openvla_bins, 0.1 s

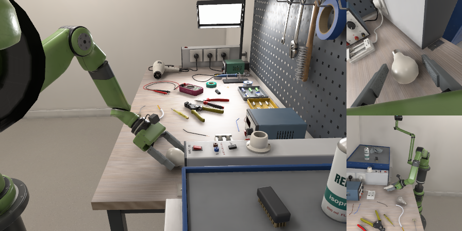R 13 133 825, 77 63 -8, -42 41 -81, 86. Camera 1305, -4 -90 -43

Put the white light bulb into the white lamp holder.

128 129 128 128 127 128 210
